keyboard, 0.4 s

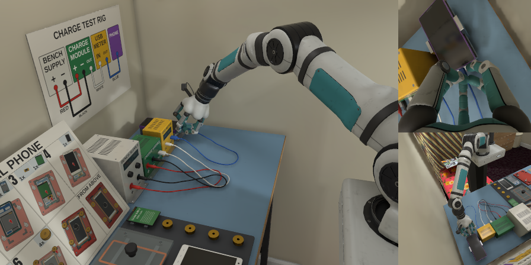R -85 606 1098, -51 85 15, 81 53 -24, 2, tips 0 0 127, 17 -5 147, 8 10 132, -10 9 132, -17 -6 147. Base. Camera 647, -2 50 87, 100 4 0

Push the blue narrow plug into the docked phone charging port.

> a2 w2 e2 x2
